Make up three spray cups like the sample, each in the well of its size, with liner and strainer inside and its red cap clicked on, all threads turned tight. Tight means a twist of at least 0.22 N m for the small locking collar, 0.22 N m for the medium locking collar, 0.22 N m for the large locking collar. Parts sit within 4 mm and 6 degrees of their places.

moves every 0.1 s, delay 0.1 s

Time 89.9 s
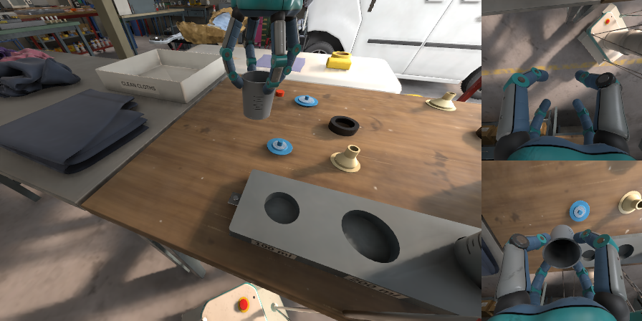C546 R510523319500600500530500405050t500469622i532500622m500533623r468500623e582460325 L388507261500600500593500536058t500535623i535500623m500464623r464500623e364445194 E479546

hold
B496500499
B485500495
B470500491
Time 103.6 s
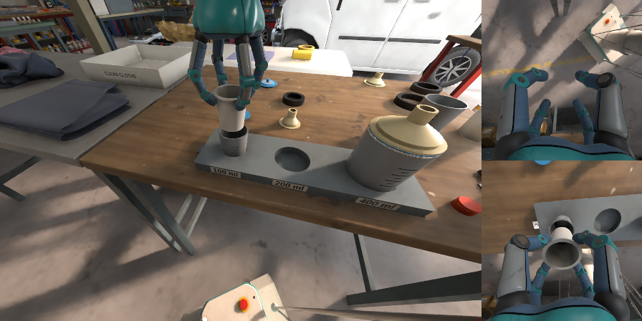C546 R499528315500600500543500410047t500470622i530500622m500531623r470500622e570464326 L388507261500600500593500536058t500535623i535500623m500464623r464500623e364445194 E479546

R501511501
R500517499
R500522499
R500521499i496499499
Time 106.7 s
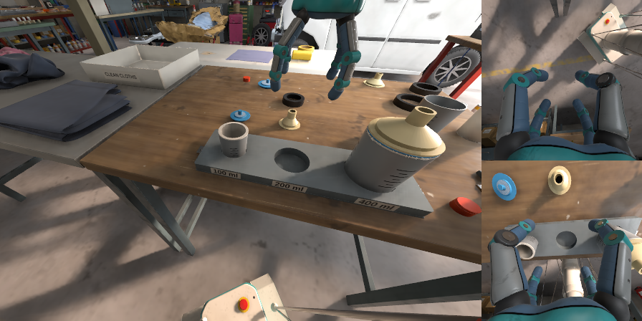C546 R533523322500600500543500410103t500442623i558500623m500558623r442500623e601458319 L388507261500600500593500536058t500535623i535500623m500464623r464500623e364445194 E479546

R564496512
R564498512
R564499512
R564500513
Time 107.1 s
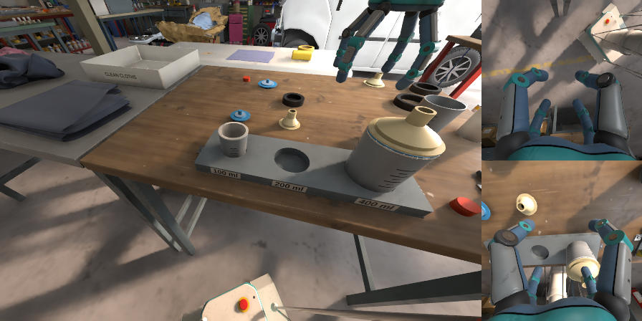C546 R560522327500600499543500410103t500442623i558500623m500558623r442500623e624452303 L388507261500600500593500536058t500535623i535500623m500464623r464500623e364445194 E479546

R563500512
R563501512501500499500
R564502512
R564504512
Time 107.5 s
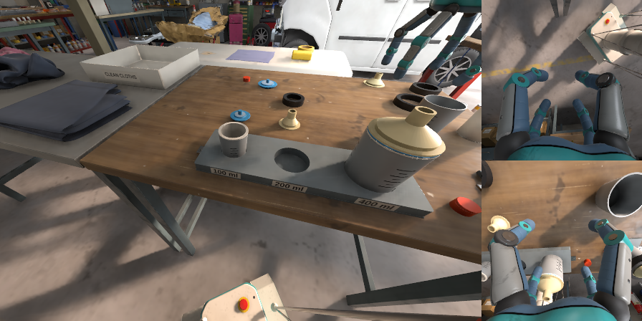C546 R587523332500600500543500410103t500442623i558500623m500558623r442500623e636446286 L388507261500600500593500536058t500535623i535500623m500464623r464500623e364445194 E479546

R562506512
R555508511
R544510508
R531513506
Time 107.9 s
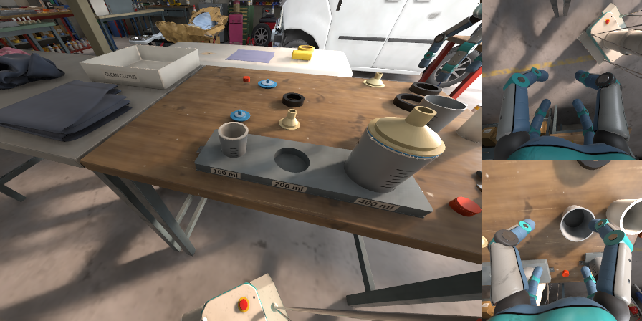C546 R612526337500600500543500410103t500442623i558500623m500558623r442500623e639443277 L388507261500600500593500536058t500535623i535500623m500464623r464500623e364445194 E479546

R518513503
R508511501
R501506500
hold
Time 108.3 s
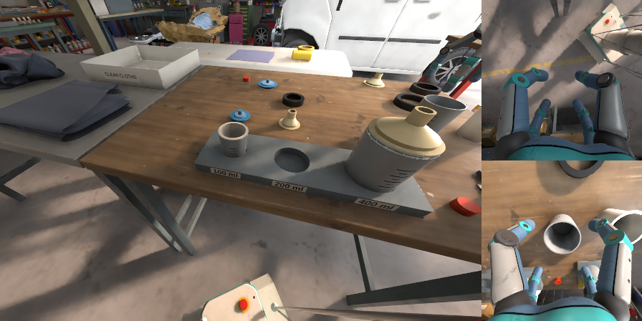C546 R619532338500600500543500410103t500442623i558500623m500558623r442500623e639444277 L388507261500600500593500536058t500535623i535500623m500464623r464500623e364445194 E479546

hold
hold
R501513500t500509500i491500500m500491500r509500500
R501526500t500512500i488500500m500487500r512500500
R501527499i488500500m500487500r512500500
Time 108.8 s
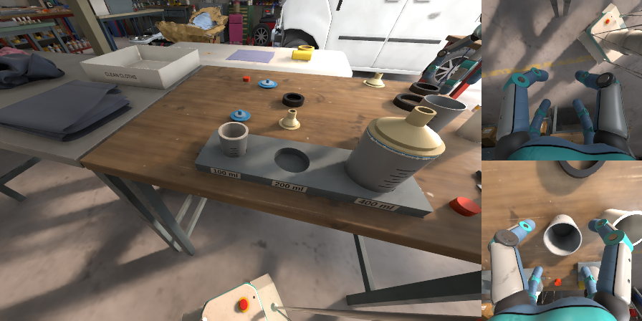C546 R619534338500600500543500410099t500444623i557500623m500557623r443500623e639445279 L388507261500600500593500536058t500535623i535500623m500464623r464500623e364445194 E479546

R500520499t500506500i488500500m500488500r512500500
R500511500t500504500i489500500m500490500r511500500
R501504499t500504500i495500500m500495500r505500500
R501501499t500506500i499500500m500499500r501500500
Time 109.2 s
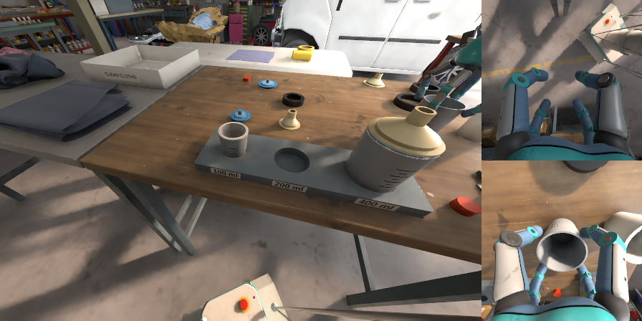C546 R619543338500600499543499410076t500454623i543500623m500543623r456500623e639449282 L388507261500600500593500536058t500535623i535500623m500464623r464500623e364445194 E479546

Ri501500500m500501500r499500500
Rt500501500i499500500m500499500r501500500
Rt500503499i492500499m500492499r508500499
R500498500t500508499i486500498m500485498r515500498
R500494500t500511498i483500496m500482496r518500496
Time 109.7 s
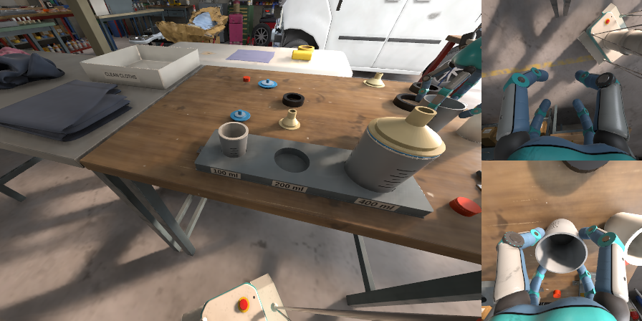C546 R619544338500600500543500410069t500458623i541500623m500541623r458500623e639449282 L388507261500600500593500536058t500535623i535500623m500464623r464500623e364445194 E479546

R499488500i484500497m500484497
R496480498r516500497
R491473496
R482466493
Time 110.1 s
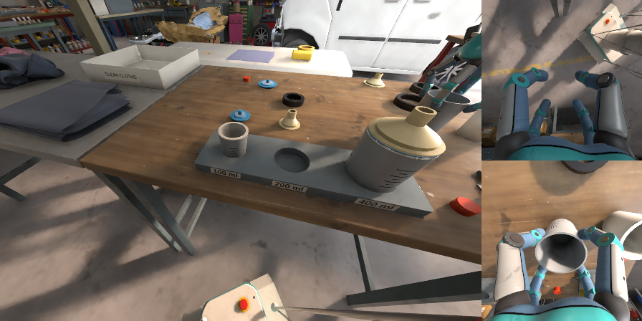C546 R619541338500600500543500410067t500459623i539500623m500539623r460500623e639447280 L388507261500600500593500536058t500535623i535500623m500464623r464500623e364445194 E479546

R473462490
R463462486
R455463483
R451465481
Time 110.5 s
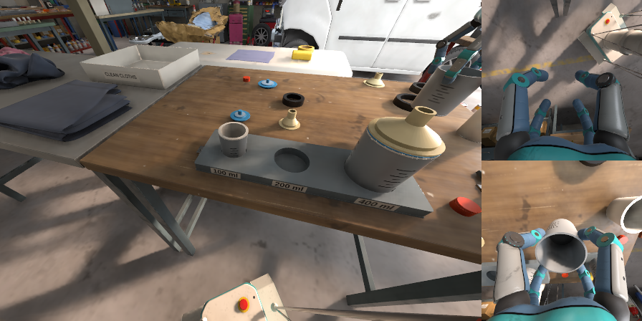C546 R607525334500600500543500410067t500459623i539500623m500539623r460500623e639442276 L388507261500600500593500536058t500535623i535500623m500464623r464500623e364445194 E479546

R450468481
R448470481
R447472481
R446474480499500501500e487503527
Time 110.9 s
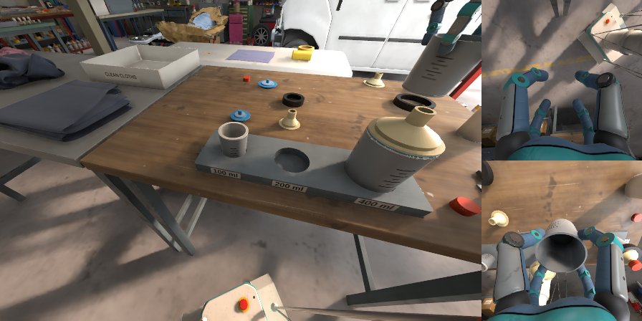C546 R586511327501600500543500410067t500459623i539500623m500539623r460500623e638442279 L388507261500600500593500536058t500535623i535500623m500464623r464500623e364445194 E479546

R445476480
R443478479
R442484478
R443493479
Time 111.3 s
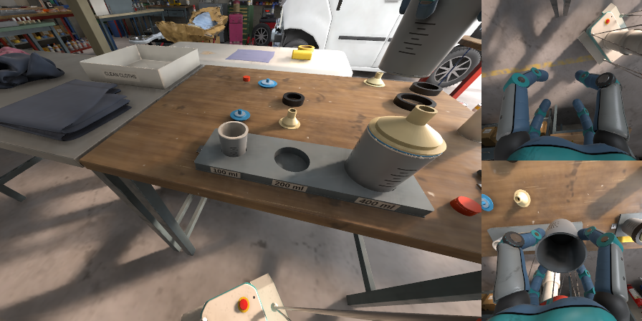C546 R562501318500600500543500410067t500459623i539500623m500539623r460500623e630443293 L388507261500600500593500536058t500535623i535500623m500464623r464500623e364445194 E479546

R444503479
R448518481e451512541
R454532483e452517535
R466546487e460525526
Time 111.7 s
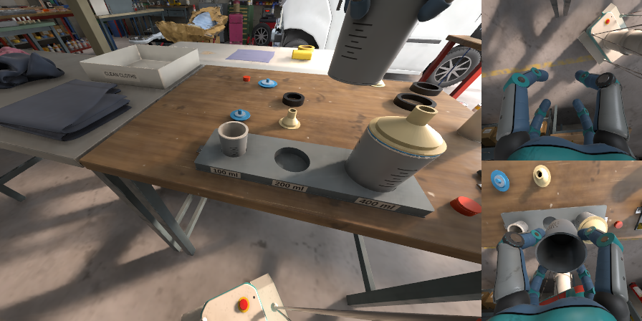C546 R539503310501600500543500410067t500459623i539500623m500539623r460500623e611446312 L388507261500600500593500536058t500535623i535500623m500464623r464500623e364445194 E479546

R478553491
R488550495
R494541497
R498530499
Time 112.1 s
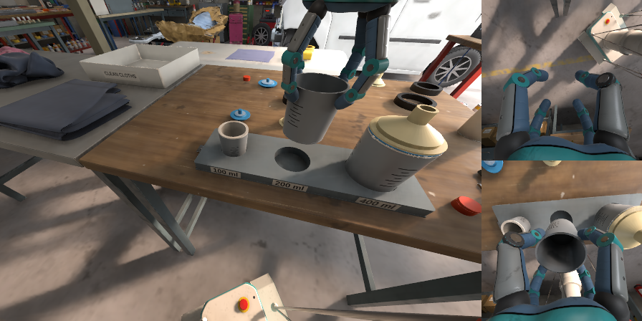C546 R528524306500600500543500410067t500459623i539500623m500539623r460500623e598458321 L388507261500600500593500536058t500535623i535500623m500464623r464500623e364445193 E479546

R500520499
R501511499
R500504499
R500500500i485501497m499484497r515501497
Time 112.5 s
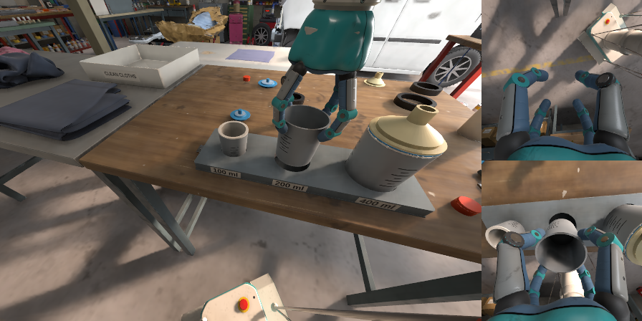C546 R527534306500600500543500410067t500459623i539500623m500539623r460500623e596465321 L388507261500600500593500536058t500535623i535500623m500464623r464500623e364445193 E479546

hold
Ri485501497m499484497r515501497
Ri485501497m499484497r515501497
Ri485501497m499484497r515501497
R501500500i485501497m499485497r515501497
R502501501i485501497m499485497r515501497
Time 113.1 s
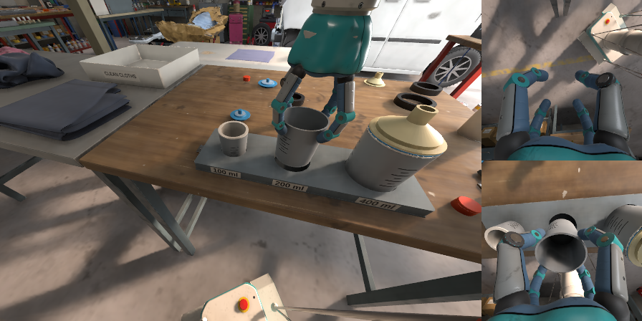C546 R527534306500600500543500410066t500459623i539500623m500539623r460500623e596465321 L388507261500600500593500536058t500535623i535500623m500464623r464500623e364445194 E479546

R502502502i485501497m499485497r515501497
R502502502i485501497m499485497r515501497
R501502501i485501497m498485497r515501497
R501502501i485501497m498484497r515501497
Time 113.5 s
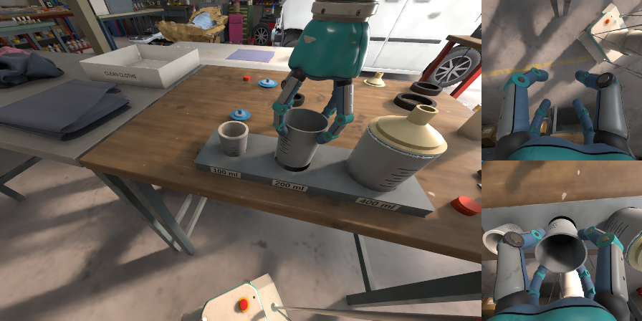C546 R528536307500600500543500410066t500459623i539500623m500539623r460500623e597466321 L388507261500600500593500536058t500535623i535500623m500464623r464500623e364445194 E479546

R501503501i485501497m498484497r515501497
R501504500i485501497m498485497r515501497
R500505499i485501497m498485497r515501497
R500505499i485501497m498484496r515501497
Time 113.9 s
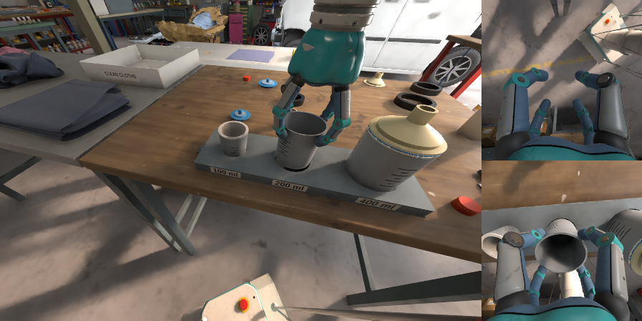C546 R528538307500600500543500410066t500459623i539500623m500539623r460500623e597467321 L388507261500600500593500536058t500535623i535500623m500464623r464500623e364445194 E479546

R500504499i485501497m498484496r515501497
R501504499i485501497m498484497r515501497
R501504499i485501497m498485497r515501497
R500505500i485501497m498485497r515501497
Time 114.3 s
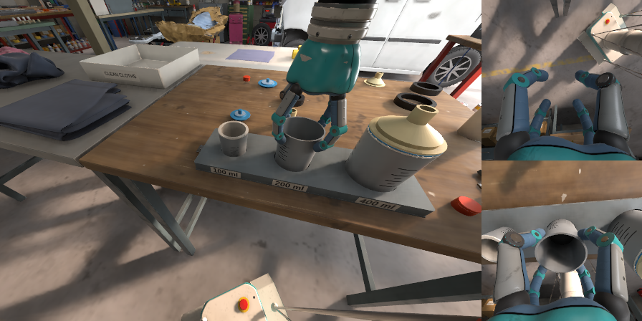C546 R528540307500600500543500410066t500459623i539500623m500539623r460500623e597469321 L388507261500600500593500536058t500535623i535500623m500464623r464500623e364445194 E479546

R500505500i485501497m498485497r515501497
R500504500i485501497m498485497r515501497
R500504499i485501497m498485497r515501497
R500504499i485501497m498485497r515501497
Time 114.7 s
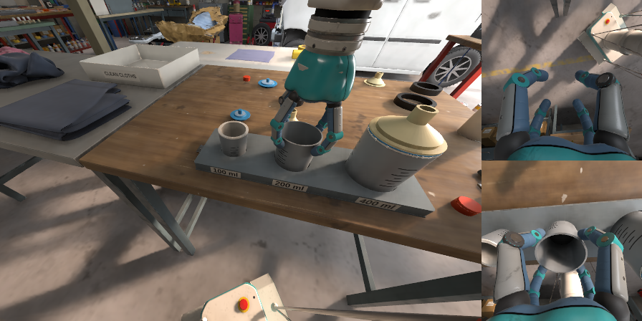C546 R528542307500600500543500410066t500459623i539500623m500539623r460500623e597470321 L388507261500600500593500536058t500535623i535500623m500464623r464500623e364445194 E479546

R500498499i485501497m498485497r515501497
R501498499i485501497m498485497r515501497
Ri485501497m498485497r515501497
Ri485501497m498485497r515501497
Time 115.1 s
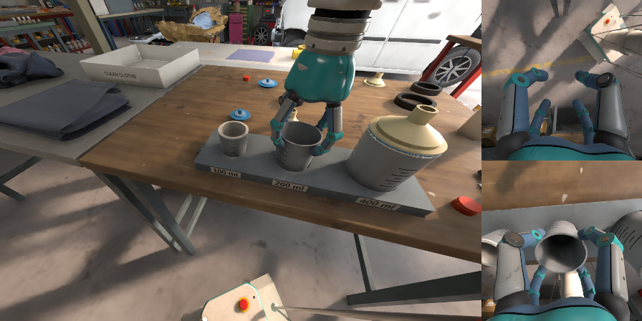C546 R528542307500600500543500410066t500459623i539500623m500539623r460500623e597470321 L388507261500600500593500536058t500535623i535500623m500464623r464500623e364445193 E479546

Ri485501497m498485497r515501497
Ri485501497m498485497r515501497
Rt500507499i489501498m498488498r512501498
Rt500502500i496500500m499496500r504500500
R500498500t500499500i501500500m500501500r499500500
Rt500498500i502500500m500502500r498500500
R500498500t500497500i503500500m500503500r497500500
R500495499t500496500i504500500m500504500r496500500
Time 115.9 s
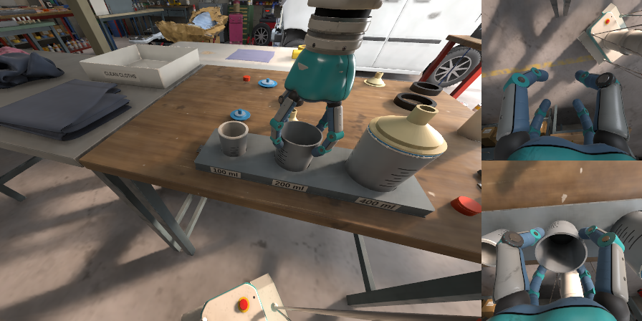C546 R528542307500600500543500410071t500457623i542500623m500541623r458500623e597470321 L388507261500600500593500536058t500535623i535500623m500464623r464500623e364445194 E479546

R501490499t500489500i512500500m500512500r488500500
R502481499t500490500i512500500m500512500
R504471500i509500500
R513459502
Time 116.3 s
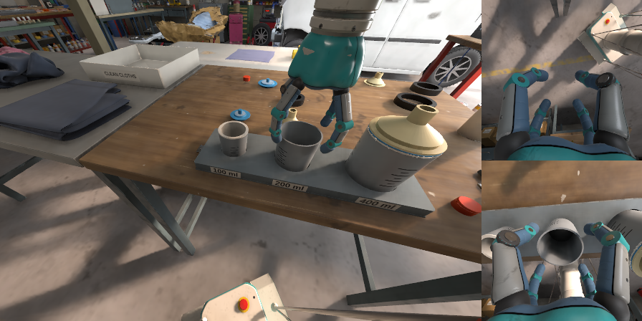C546 R529537307500600500543500410091t500447623i552500623m500552623r448500623e598468321 L388507261500600500593500536058t500535623i535500623m500464623r464500623e364445193 E479546

R525452505
R539456507
R549466509
R555477511
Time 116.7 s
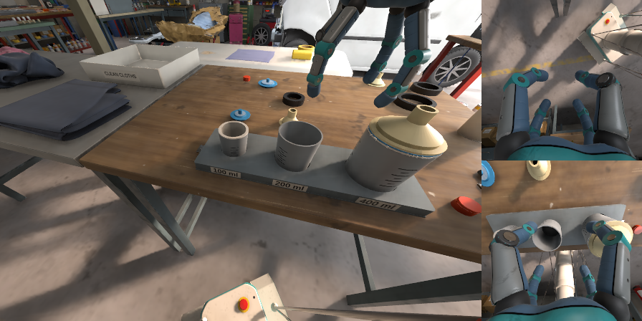C546 R541519310500600500543500410095t500446623i554500623m500554623r446500623e610455314 L388507261500600500593500536058t500535623i535500623m500464623r464500623e364445194 E479546

R559485512
R561492512
R561496512
R560500512
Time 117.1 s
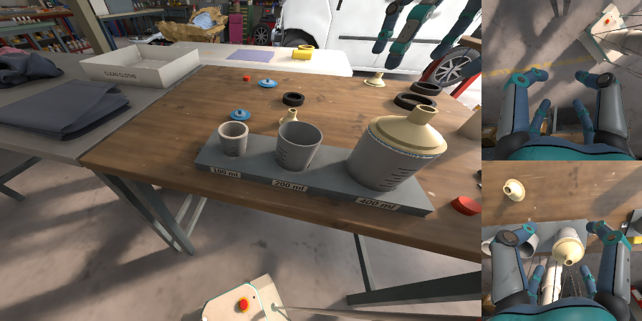C546 R566514315499600500543500410095t500446623i554500623m500554623r446500623e631446293 L388507261500600500593500536058t500535623i535500623m500464623r464500623e364445194 E479546

R561502513
R560504513501500499500
R560506513
R560507512e506493473
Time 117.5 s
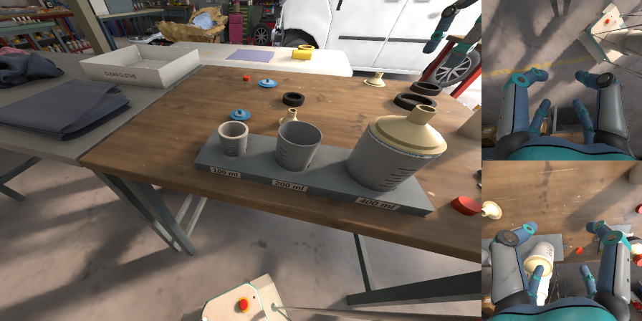C546 R592515320500600500543500410095t500446623i554500623m500554623r446500623e640439273 L388507261500600500593500536058t500535623i535500623m500464623r464500623e364445194 E479546

R561508512
R559508513
R560509513
R559511512
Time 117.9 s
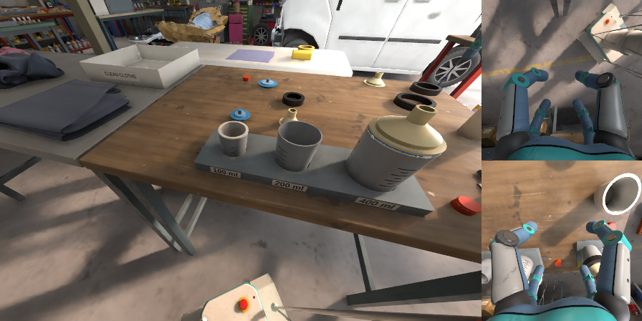C546 R617519326500600500543500410095t500446623i554500623m500554623r446500623e641437264 L388507261500600500593500536058t500535623i535500623m500464623r464500623e364445194 E479546

R559512512
R554513511
R547515510
R534516507
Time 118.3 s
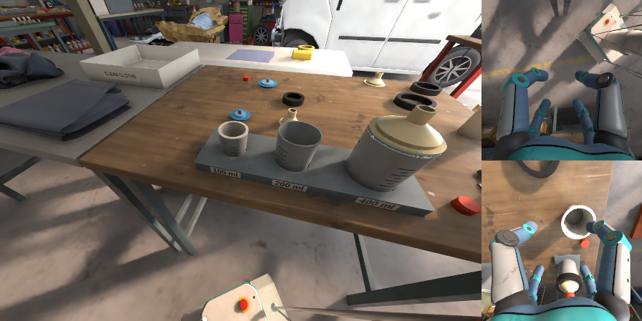C546 R642525331499600500543500410095t500446623i554500623m500554623r446500623e641438265 L388507261500600500593500536058t500535623i535500623m500464623r464500623e364445194 E479546

R521516504
R510513501
R503509500
hold
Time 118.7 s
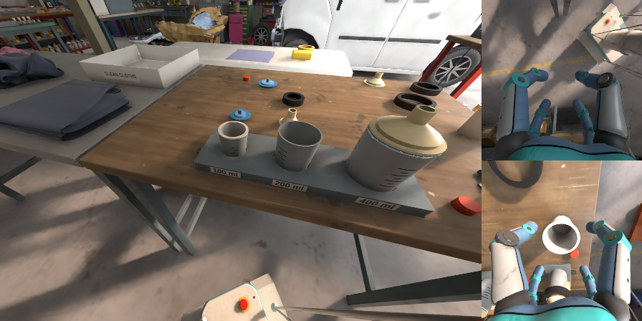C546 R650532332500600500543500410095t500446623i554500623m500554623r446500623e641441270 L388507261500600500593500536058t500535623i535500623m500464623r464500623e364445194 E479546

hold
hold
R499513500t500511500i492500500m500492500r508500500
R499526501t500515500i488500500m500488500r512500500
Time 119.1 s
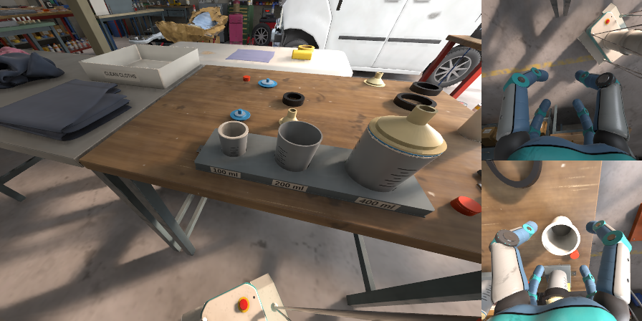C546 R650533332500600500543500410095t500446623i554500623m500554623r446500623e641441271 L388507261500600500593500536058t500535623i535500623m500464623r464500623e364445194 E479546

R500528500t500512500i488500500m500488500r512500500
R500521500i488500500m500488500r512500500
R500511499t500503500i489500500m500489500r511500500
R500504499t500504500i495500500m500495500r505500500
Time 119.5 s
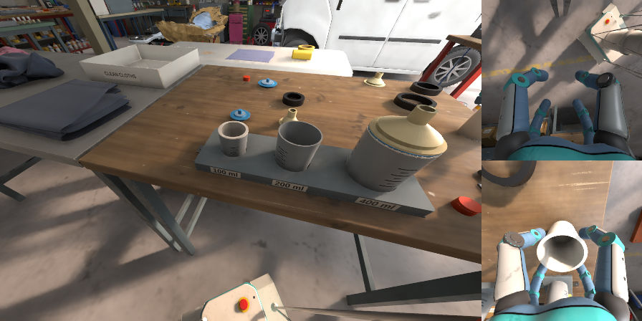C546 R649544332500600500543500410068t500460623i540500623m500540623r460500623e640445275 L388507261500600500593500536058t500535623i535500623m500464623r464500623e364445194 E479546

Rt500505500i499500500m500499500r501500500
Rt500503500i495500499m500495499r505500499
Rt500504499i491500498m500491498r509500498
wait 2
R500495500
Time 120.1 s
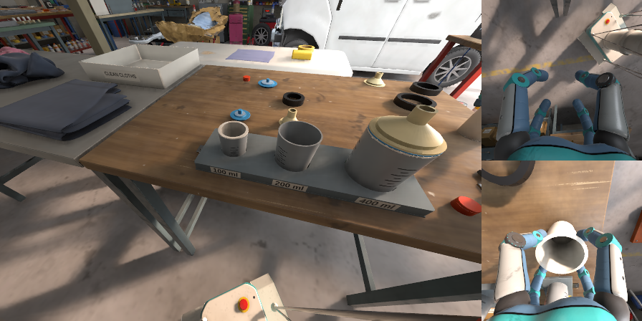C546 R649544332500600500543500410062t500462623i537500623m500537623r463500623e640446276 L388507261500600500593500536058t500535623i535500623m500464623r464500623e364445194 E479546

R499489500i493500499r507500499
R495481499
R488474497
R476470496
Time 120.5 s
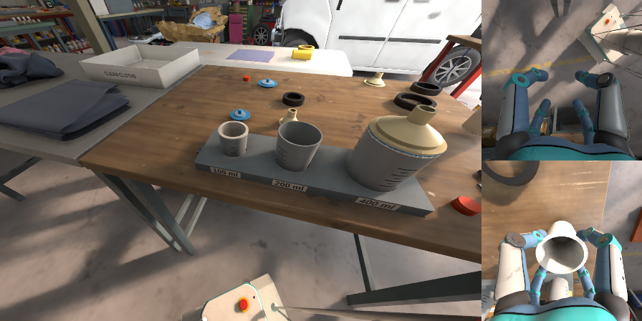C546 R648539332500600500543500410062t500462623i537500623m500537623r463500623e641444274 L388507261500600500593500536058t500535623i535500623m500464623r464500623e364445194 E479546

R466469494
R457469493e502491483
R450469491
R446471490
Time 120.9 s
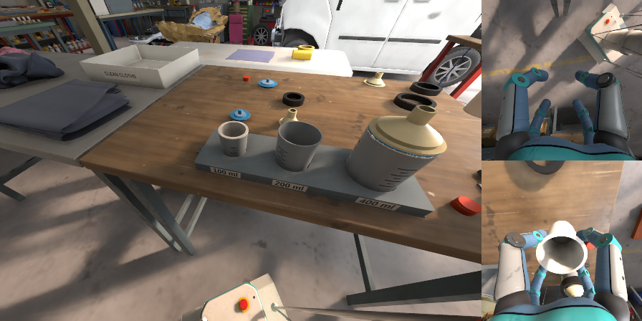C546 R632526330500600500543500410062t500462623i537500623m500537623r463500623e641439267 L388507261500600500593500536058t500535623i535500623m500464623r464500623e364445194 E479546

R446474489
R444475490
R444476489
R443477488
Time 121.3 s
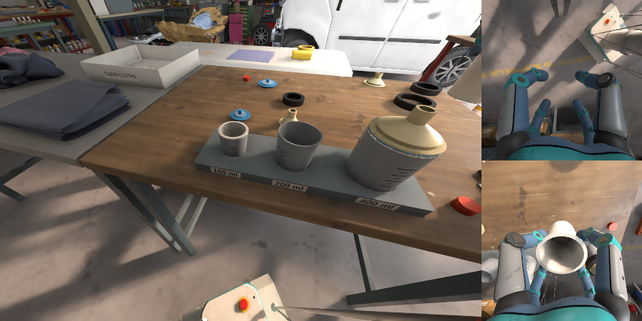C546 R608515326500600500543500410062t500462623i537500623m500537623r463500623e641437265 L388507261500600500593500536058t500535623i535500623m500464623r464500623e364445194 E479546

R444479488
R444480487
R444481487
R443482486
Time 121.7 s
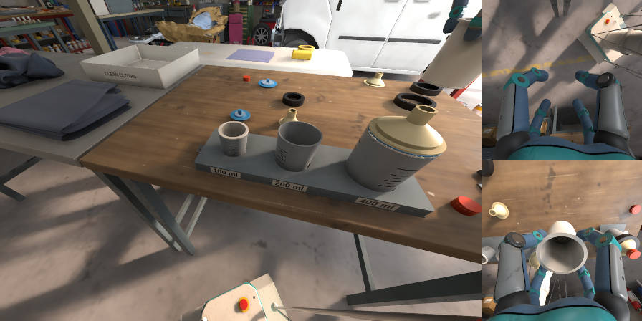C546 R584507321501600501543500410062t500462623i537500623m500537623r463500623e639439273 L388507261500600500593500536058t500535623i535500623m500464623r464500623e364445194 E479546

R442484485499500501500
R442487485e472506548
R441490485e465504550
R441494484e456503550
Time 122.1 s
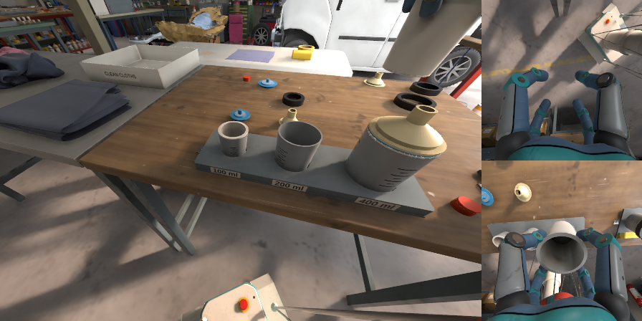C546 R559501315500600500544500410062t500462623i537500623m500537623r463500623e631443292 L388507261500600500593500536058t500535623i535500623m500464623r464500623e364445194 E479546

R441500483
R445512484
R451524486
R466532490i493501499r507501499
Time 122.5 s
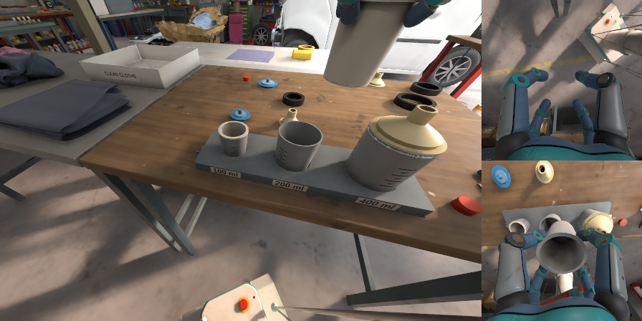C546 R535503308501600500543500410062t500462623i537500623m500537623r463500623e610445312 L388507261500600500593500536058t500535623i535500623m500464623r464500623e364445194 E479546

R481534493i493501499r507501499
R492528497i493501499r506501499
R498519499i494501499r506501499
R500510499i494501499r506501499
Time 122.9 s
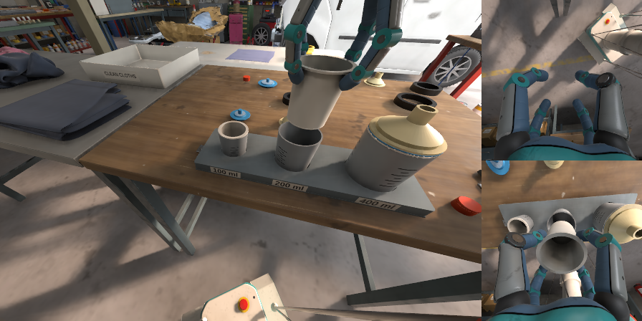C546 R527517306500600500543500410062t500462623i537500623m500537623r463500623e598454320 L388507261500600500593500536058t500535623i535500623m500464623r464500623e364445193 E479546

R500504499i494501499r506501499
Ri494501499r506501499
Ri494502499r506502499
Ri494502499r506502499
Ri494502499r506502499
R501500500i494502499r506502499
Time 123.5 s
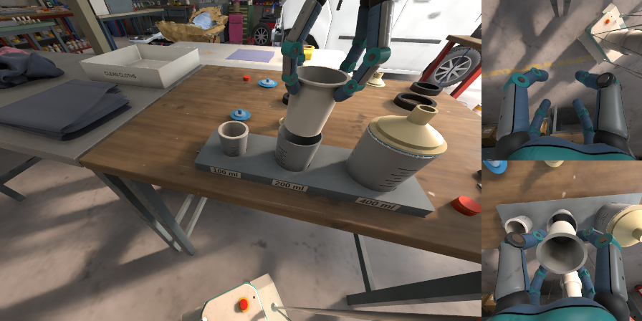C546 R527519306500600500543500410062t500462623i537500623m500537623r463500623e598456320 L388507261500600500593500536058t500535623i535500623m500464623r464500623e364445194 E479546

R502503502i494502499r506502499
R503506504i494502499r506502499
R502509503i494502499r506502499
R501514501i494502499r506502499
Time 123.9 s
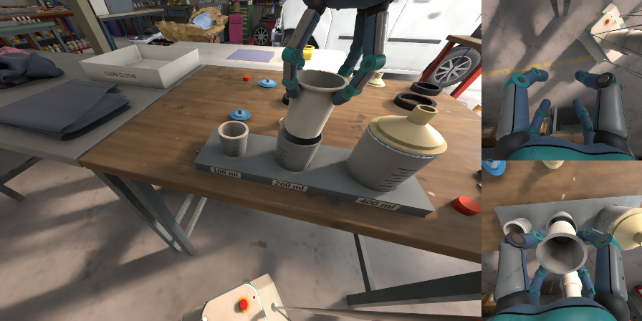C546 R528521307500600500543500410062t500462623i537500623m500537623r463500623e599457320 L388507261500600500593500536058t500535623i535500623m500464623r464500623e364445194 E479546

R500523500i494502499r506502499
R500529500i494502499r506502499
R501528499i494502499r506502499e496516501
R500523499i494502499r506502499e497513501
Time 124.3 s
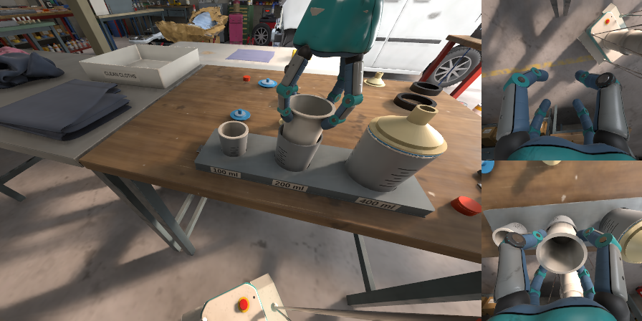C546 R528532308500600500543500410062t500462623i537500623m500537623r463500623e598463321 L388507261500600500593500536058t500535623i535500623m500464623r464500623e364445193 E479546

R500514499i494502499r506502499e499507501
R501508499i494502499r506502499
Ri494502499r506502499
Ri494502499r506502499
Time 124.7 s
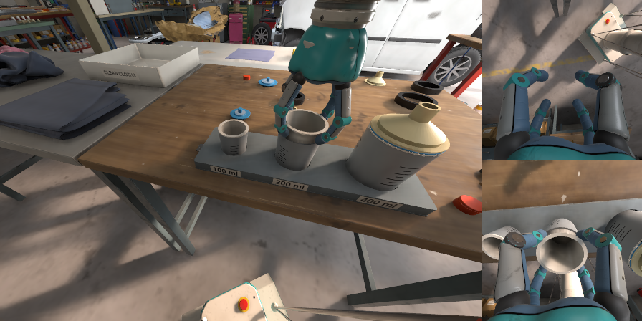C546 R528537308500600500543500410062t500462623i537500623m500537623r463500623e597466321 L388506261500600500593500536058t500535623i535500623m500464623r464500623e364444193 E479546

R500499499i494502499r506502499
Ri494502499r506502499
Rt500502499i495501499m500494499r505501499
R500500499t500501500i498500500m500498500r502500500
R500502499t500499500i501500500m500501500r499500500
R501503500t500498500i502500500m500502500r498500500
